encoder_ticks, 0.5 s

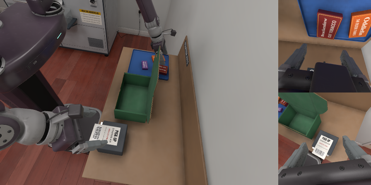R joints 35 -3 62 99 81 38 36, 409 -265 247, 52 38 -76, 58 -81 -1, 94. L joints 13 66 5 79 77 10 87, 631 280 116, 49 -6 -87, 11 99 0, 94. Torso joints 821. Base. Camera 520 -401 656, 0 58 -81, 98 14 10
2445,2016,2751,3169,2971,2484,2460,94,2192,2796,2108,2943,2921,2157,3038,94,821,0,0,2048

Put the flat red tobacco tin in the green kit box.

2446,2014,2751,3171,2971,2484,2460,94,2186,2892,2167,2798,3002,2147,2964,94,820,0,0,2048
